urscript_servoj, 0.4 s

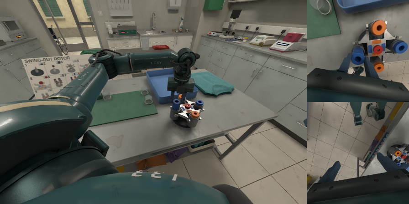R joints 137 46 -107 109 -54 98 -120, 370 -190 332, 0 0 -100, 0 100 0, 110. L joints 93 39 -88 95 -87 94 83, 488 176 152, 0 0 -100, 47 -88 0, 38. Torso joints 310. Base. Head 35 41. Camera 99 48 486, 62 43 -66, 57 -82 0
servoj([2.3982, 0.8036, -1.8649, 1.8969, -0.9407, 1.7022, -2.0921]) # right
rq_move(0) # right
servoj([1.6210, 0.6875, -1.5298, 1.6506, -1.5248, 1.6436, 1.4504]) # left
rq_move(167) # left
set_torso([0.310])
set_base([0.000, 0.000, 0.0000])
set_head([0.6103, 0.7144])

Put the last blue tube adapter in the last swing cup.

servoj([1.5632, 0.6897, -1.5578, 1.6620, -1.5833, 1.5824, 1.4570]) # left
rq_move(190) # left
set_base([0.000, 0.000, -0.0001])
set_head([0.6091, 0.7140])
